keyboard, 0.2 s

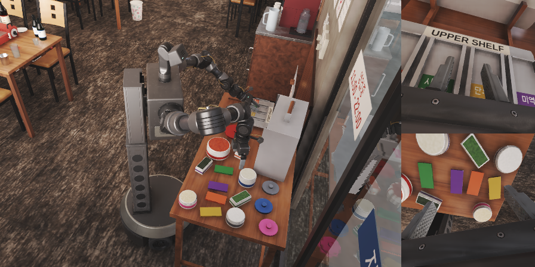R 260 1111 1099, 0 100 0, 14 0 -99, 110. L 503 1355 1855, 83 50 -25, -29 0 -96, 45. Base. Camera 1411, 4 66 75, 100 -7 0

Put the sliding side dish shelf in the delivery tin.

L> d1 w1
